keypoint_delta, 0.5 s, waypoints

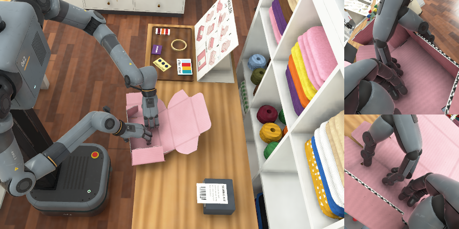R -96 1155 633, 5 100 1, 98 -5 17, 73, tips 17 2 124, 28 92 125, 6 91 124, -17 92 121. L -50 1152 722, 3 100 1, -17 0 99, 35, tips 17 -20 124, 26 -71 124, 6 -73 125, -15 -73 121. Base. Camera 1991, 4 83 55, 100 -5 0

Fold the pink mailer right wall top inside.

R503507499492499499501502501t500500500i500501500m500503502r500500500 L501489502497500506497501497t499499500i501493501m500500499r500500500 B500500500
